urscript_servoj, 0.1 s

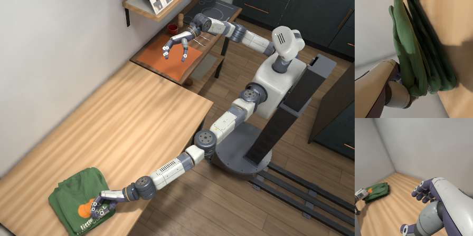R joints 102 -18 -58 58 -91 52 -122, 445 371 1112, -43 70 -57, 79 60 13, 62, tips 15 8 124, 21 86 125, 4 85 125, -13 86 122, -28 88 109. L joints 80 90 -90 14 152 -23 -131, 234 1068 871, -10 93 -36, -99 -12 -4, 0, tips 14 -43 123, 21 -58 127, 4 -48 123, -13 -53 122, -29 -55 110. Torso joints 464. Base. Camera -101 1078 1917, 32 -46 -83, -76 -65 7
servoj([1.7806, -0.3186, -1.0150, 1.0203, -1.5910, 0.9092, -2.1321]) # right
rq_move(89) # right
set_thumb([0.015, 0.008, 0.124]) # right
set_index([0.021, 0.086, 0.125]) # right
set_middle([0.004, 0.085, 0.125]) # right
set_ring([-0.013, 0.086, 0.122]) # right
set_little([-0.028, 0.088, 0.109]) # right
servoj([1.4050, 1.5731, -1.5643, 0.2511, 2.6587, -0.3927, -2.2864]) # left
rq_move(255) # left
set_thumb([0.014, -0.043, 0.123]) # left
set_index([0.021, -0.058, 0.127]) # left
set_middle([0.004, -0.048, 0.123]) # left
set_ring([-0.013, -0.053, 0.122]) # left
set_little([-0.029, -0.055, 0.110]) # left
set_torso([0.464])
set_base([0.000, 0.000, 0.0000])

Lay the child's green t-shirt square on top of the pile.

servoj([1.7799, -0.3192, -1.0147, 1.0181, -1.5901, 0.9093, -2.1343]) # right
rq_move(88) # right
set_little([-0.027, 0.088, 0.109]) # right
servoj([1.3943, 1.5874, -1.5772, 0.2881, 2.6520, -0.3695, -2.2490]) # left
rq_move(145) # left
set_thumb([0.015, -0.016, 0.124]) # left
set_index([0.021, -0.076, 0.125]) # left
set_middle([0.004, -0.077, 0.125]) # left
set_ring([-0.012, -0.073, 0.122]) # left
set_little([-0.028, -0.075, 0.110]) # left
set_base([0.000, 0.000, -0.0002])
